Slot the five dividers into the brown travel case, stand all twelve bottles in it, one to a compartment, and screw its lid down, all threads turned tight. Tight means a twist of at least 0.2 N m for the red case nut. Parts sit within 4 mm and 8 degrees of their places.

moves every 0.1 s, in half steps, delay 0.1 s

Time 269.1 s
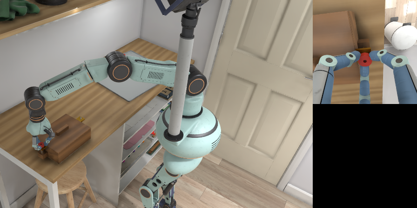C537 R410754496500600500402500482019t500483646i515509646m485508646e486663529

R501498498500612500500
R501498498500612500500
R500498500499612502500
R500498500499612502500i483489490
R498498499500612500500
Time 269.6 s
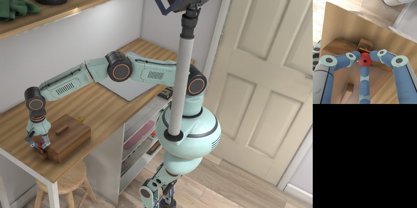C537 R411754496500600500437500577019t500483646i515509646m485508646e486663529

R498498499500612500500
R500498500499612502500
R500498500499612502500
R500498500500612500500t500511495i487492493m513493493
R500498500500612500500t500504499i495497498m504497498
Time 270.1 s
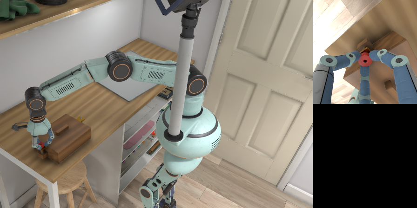C537 R411754496500600500537500593019t500483646i516508646m485509646e486663529

R500498500500604500500t500499500i501501500m499500500
R500498500500564500500t500497500i502502500m497501500
R499500502500522500500t500495500i504503500m496502500
hold
Rm497502500
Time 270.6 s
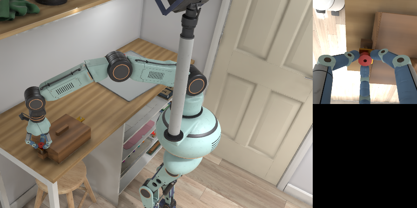C537 R410754496500600500583500555027t500478646i519511646m482510646e486663529

R501500498500492500500t500498500
R500500500500452500500i501501500m498501500
R500500500500410500500
R500500500500392500500t500499500
R500500500500390500500
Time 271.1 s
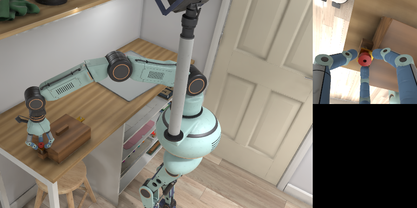C537 R410754496500600500550500587033t500476646i521512647m479512646e486663529

R500502500500390500500
R500502500500388500500
R500500500500390500500
R500498500500390500500
R500500500500388500500
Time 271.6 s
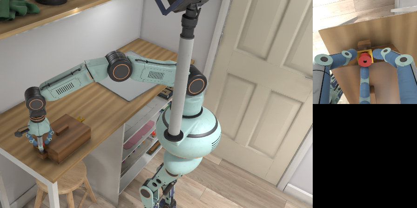C537 R410754496500600500449500586033t500475647i521512647m479512646e486663529

R500500500501390498500
R500500500503390499500
R500500500500390500500
R500500500500388500500
R499500502500388500500
